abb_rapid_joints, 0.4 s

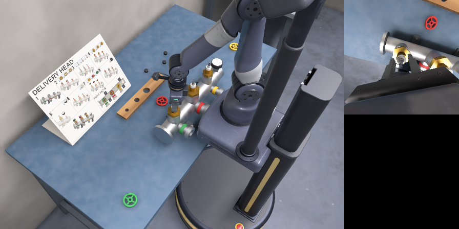R joints -37 15 124 -1 39 3, 280 161 998, 4 2 -100, 56 -83 1, 36. Torso joints 578. Base. Camera -166 812 2026, 33 -48 -81, -81 -59 2
MoveAbsJ [-36.5,14.5,124.2,-0.6,38.5,2.6], vmax, fine, tool0;
g_MoveTo 35.7;
Set_torso [578.4];
Set_base [0.0,0.0,0.0];

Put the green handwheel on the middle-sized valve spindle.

MoveAbsJ [-39.8,6.5,117.9,-0.6,53.1,5.0], vmax, fine, tool0;
g_MoveTo 75.7;
Set_base [0.1,-0.1,0.0];
